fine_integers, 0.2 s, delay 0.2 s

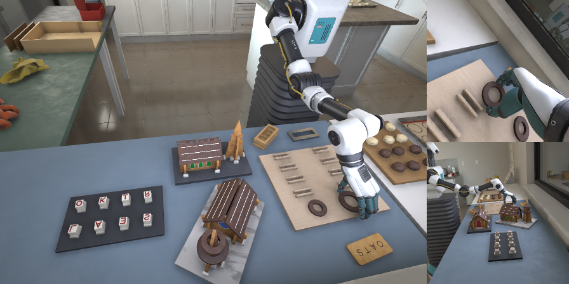R 722 -166 27, 1 2 -100, 93 37 2, 65, tips 18 9 125, 21 89 126, 4 89 125, -12 98 122, -27 99 105. Base. Camera 998 -679 624, -69 17 -70, 20 98 4
72211,-16575,2724,17597,26008,313,6502,1770,894,12497,2075,8920,12590,364,8871,12533,-1226,9816,12182,-2739,9851,10536,0,0,0

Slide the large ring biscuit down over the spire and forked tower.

71766,-17689,5708,18000,25764,312,5042,1836,1944,12483,2049,8331,12613,322,8409,12516,-1228,9877,12188,-2732,9853,10574,-15,2,1
